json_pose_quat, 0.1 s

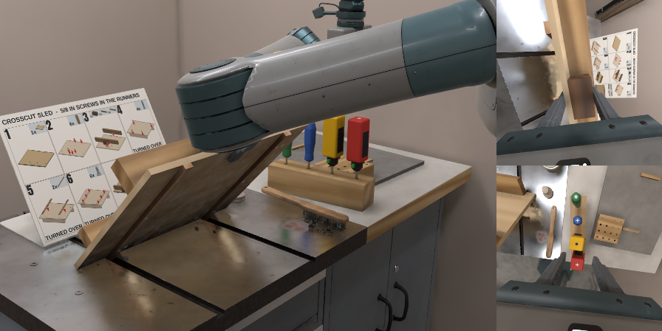R 365 -511 278, -2 1 -100, -50 -87 0, 66. L 578 -101 265, 60 -34 -73, 63 -37 68, 60. Base. Camera 310 1064 624, 18 -93 -32, -98 -19 1
{"right": {"position": [0.365, -0.511, 0.278], "rotation": [0.002, -0.966, 0.260, 0.009], "gripper": 0.066}, "left": {"position": [0.578, -0.101, 0.265], "rotation": [0.316, 0.806, 0.465, 0.187], "gripper": 0.060}, "base": [0.000, 0.000, 0.000]}

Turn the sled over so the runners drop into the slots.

{"right": {"position": [0.364, -0.511, 0.278]}, "left": {"position": [0.540, -0.081, 0.230], "rotation": [0.375, 0.781, 0.450, 0.217], "gripper": 0.020}}
